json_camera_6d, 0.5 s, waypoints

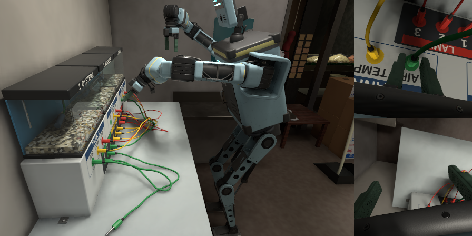R -37 -432 1318, -1 91 42, 48 37 -79, 110. L -284 -108 1161, -72 66 23, 9 42 -90, 24. Base. Camera 545, 3 -91 -42
{"right": {"position": [-0.037, -0.432, 1.318], "rotation": [0.878, -0.191, 0.439, 0.479, 0.375, -0.794], "gripper": 0.110}, "left": {"position": [-0.284, -0.108, 1.161], "rotation": [0.690, 0.626, 0.363, 0.093, 0.421, -0.902], "gripper": 0.024}, "base": [0.000, 0.000, 0.000]}

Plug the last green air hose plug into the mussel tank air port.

{"right": {"position": [-0.036, -0.432, 1.318], "rotation": [0.878, -0.191, 0.440, 0.479, 0.375, -0.794], "gripper": 0.110}, "left": {"position": [-0.257, -0.121, 1.132], "rotation": [0.690, 0.615, 0.381, 0.125, 0.417, -0.900], "gripper": 0.027}, "base": [0.000, 0.000, 0.000]}
